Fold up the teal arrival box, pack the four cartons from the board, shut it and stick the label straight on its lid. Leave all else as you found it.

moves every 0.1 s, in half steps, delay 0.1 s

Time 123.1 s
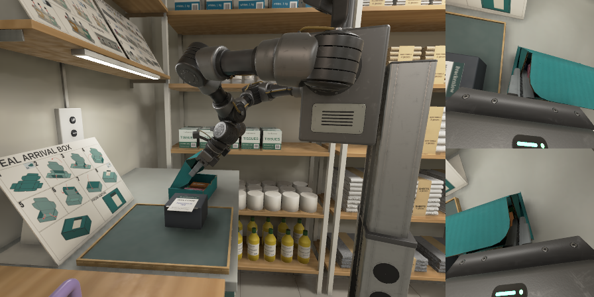C510 R481569516437576517529503596002e539486560 L469568470435575516521497598002e479470434

L506510500500500506500
R497500497
L500504497
hold
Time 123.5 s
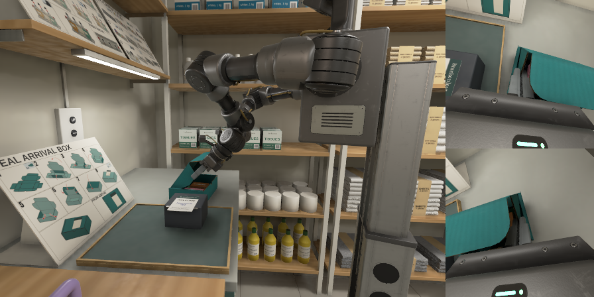C510 R483571516432571518529503596002e540491561 L471570470431570517521497598002e485475441

hold
R500502500500500500512
hold
hold
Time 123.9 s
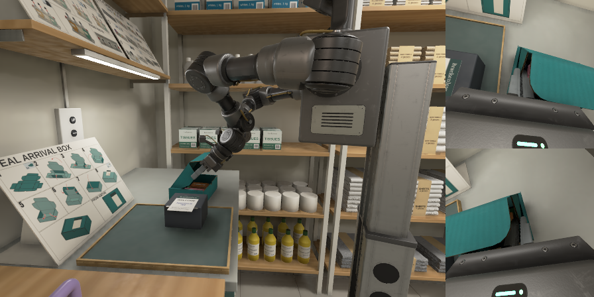C510 R483571516431570518530504595013e540491560 L471570471431570517521497598002e485475441

hold
R507498498
R532492493
R555484497498500496500
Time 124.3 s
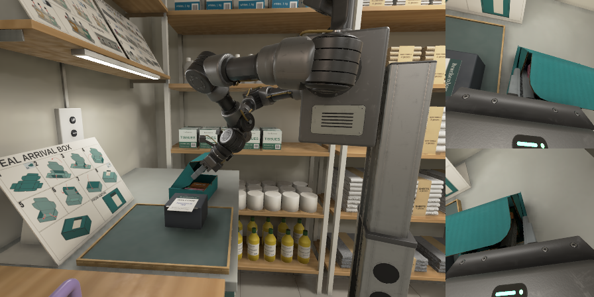C510 R484570516432570519530503595015e540492560 L471570470431570517521497598002e485475441

R555466531487508481500
R540450565473520467500
R520438564460540464500e553408552
R505434541453558466500e526412522
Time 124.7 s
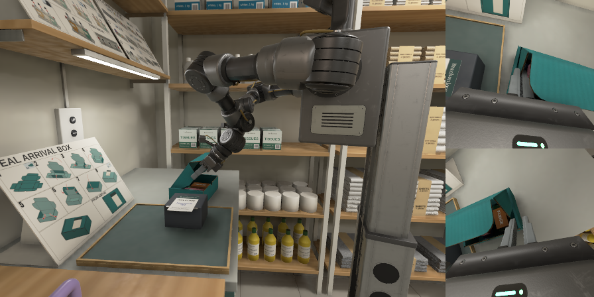C510 R494563523445582514539510591014e546484567 L471570470431570517521497598002e485475441

R491432516453572469500e500406494
R481438497458580470540e482420477
R466446485463586472540e460424451
R452458473468588470540e443438431
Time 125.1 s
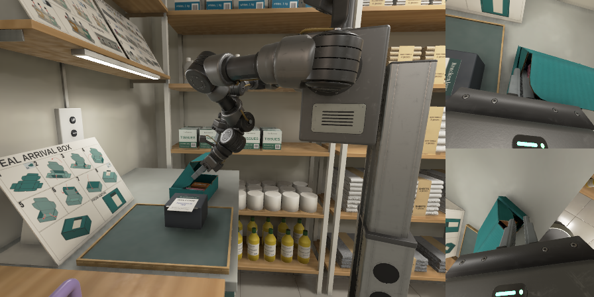C510 R492549526470595508582522553025e547466567 L471570471431570517521497598002e485475441

R432476456473588470538e422454403
R421494439480582470500e412474381
R423512417487568476500e411506373
R440528410494548482500e428532387
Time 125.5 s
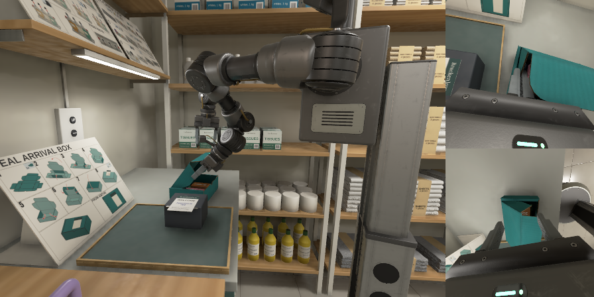C510 R477546516494600502599506492070e532456548 L471570471431570517521497598002e485475441

R467544433498524490500e454540425
R488546464 L498504499498500499512
R499532492
R500512500
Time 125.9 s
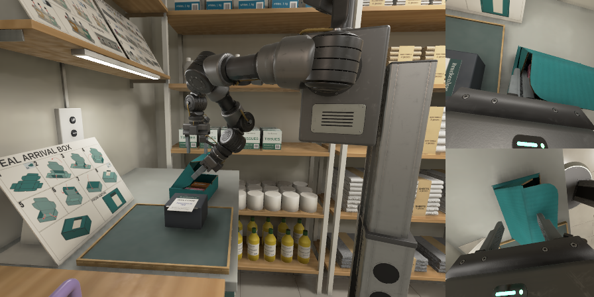C510 R471554503501600500597499476070e522463531 L471570470431570517522497598008e485475441

R500502503500500503500 L498500499501498498500
L505498497
L530492489e531480531
L549486479498502496506e537472537
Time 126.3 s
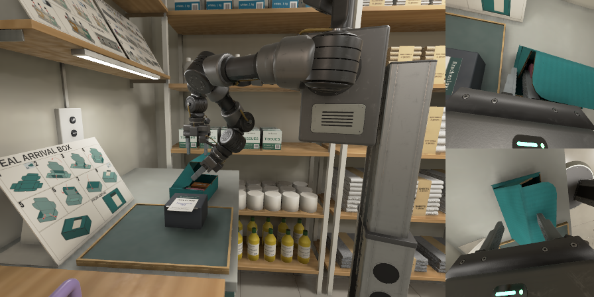C510 R471554503500600500597500476070e522464532 L472571470431571517521496598014e485475441

L531484460497504482500e481460476
L499484445497504466500
L476486435499506457500
L468488439501506459500
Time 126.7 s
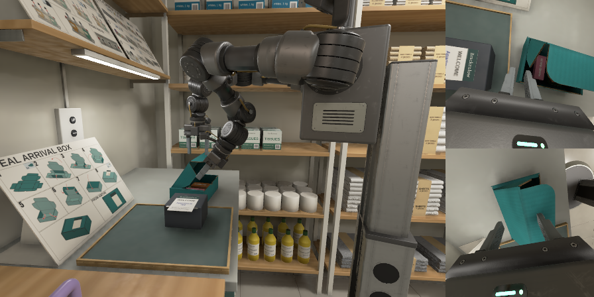C510 R472554504500600500597500476071e522463532 L477567461444581517523495597020e482466436

L462488458501506467500
L462490476502504476500
L475494492503502487500
hold
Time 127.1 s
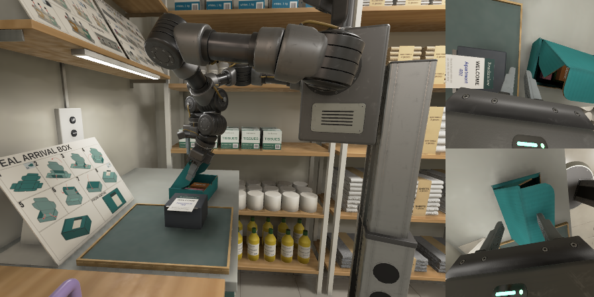C510 R471554503500600500597500476070e521463532 L469565453462590520524489596020e466461405

hold
L492500504
L454502514501502490500
R502502501500500500503 L414506527503502481540
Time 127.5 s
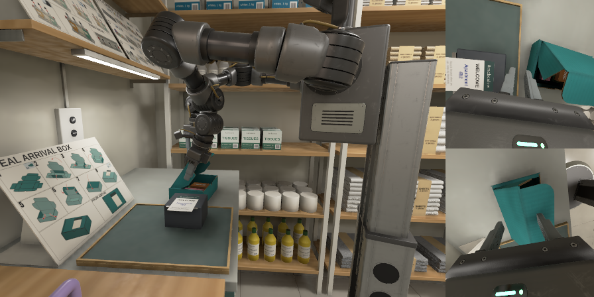C510 R472554503500600500597500476070e522464532 L467565454464591521524488596020e465462402

R507510498 L393510541506502477540e488522456
R514520496500500500504 L395516553511504475540e493532484
R521526497 L413524576518506473540e496548507
R523524498500498500500 L434530594520506473500e501560533
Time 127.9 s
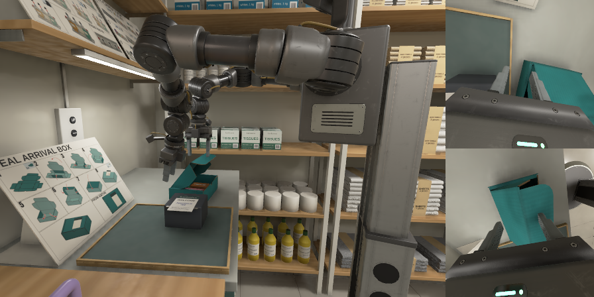C510 R474557503500600500597500476074e522465533 L446568463481595526523479595051e463466394

R523526498 L464538605517504480500e513566568
R520528498500500500495 L494544610510504488500e526564590
R521528497 L517552611504502493500e539564606
R520526498500500500494 L530556601501502496500e547562602
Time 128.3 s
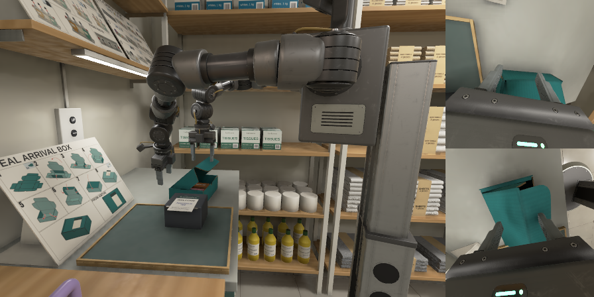C510 R478562502500600500597500476074e523468536 L440576484495593536523466591069e465479406

R514524499 L530558567e539554572
R508522499 L522554526
R505522497 L518538500
R503520497 L515514494
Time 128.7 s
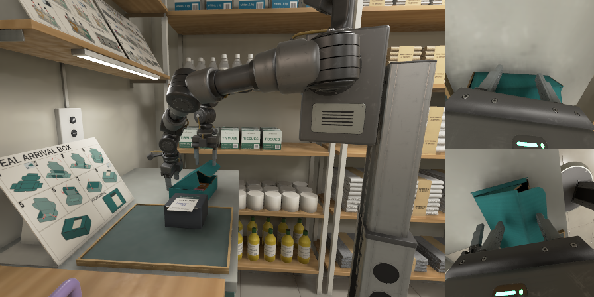C510 R481567502501600500597499476069e523471537 L446588496496593536523466591069e473490422

L510500498
R500506500
hold
hold
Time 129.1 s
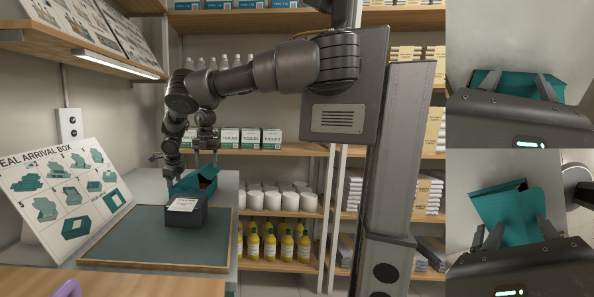C510 R481569502501600500597499476068e523473537 L447588495496593536523466591069e472491421

hold
hold
hold
L503502500
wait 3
R497508500503500513494
R496514499505498522489
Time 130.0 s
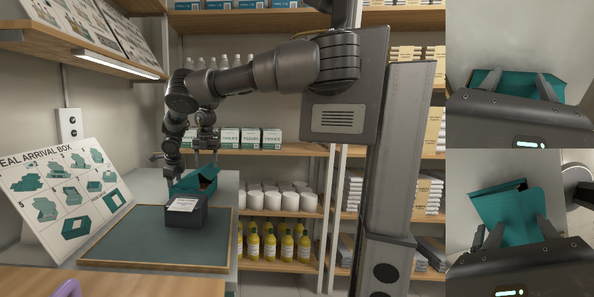C510 R481569502501600500597499476069e523473537 L448588495496593536523466591069e472491421

R497518500505498525500
R496518499505500525489 L502502501
R493516499507500526500
R488512498505500525494
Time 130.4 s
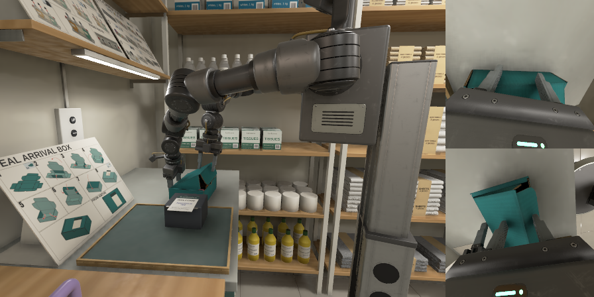C510 R481572502485599504596515477052e525475541 L447588495496593536523466591069e472491421

R488506498503500521500
R490504499503500515500
R493508499504500514500
R497514497503502515500
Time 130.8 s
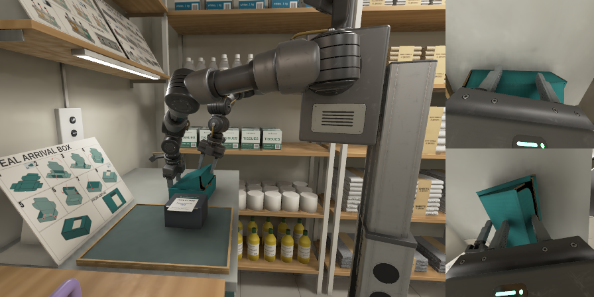C510 R480573502472596507593529479047e526476543 L447588495496593536523466591069e472491421

R501518498503502515500
R504520498503500513504
R504520498
R505516497498500499524
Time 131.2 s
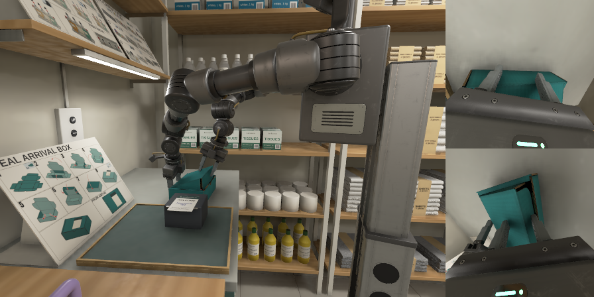C510 R481576502463593509590538479046e527480544 L447588495496593536523466591069e472491421

R515512494496500483500e495496496
R524508494493500471500e494490492
R521508494493500468500e492494485
R517516496493500468500
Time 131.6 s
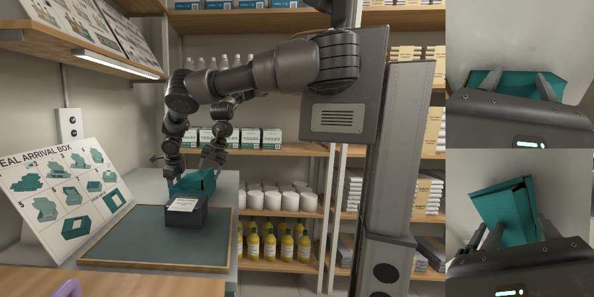C510 R483578501472596506593528478071e526480543 L448589495496593536523466591069e472491421

R510524498495500475500
R506528500494500482500
R503528500
R503522500
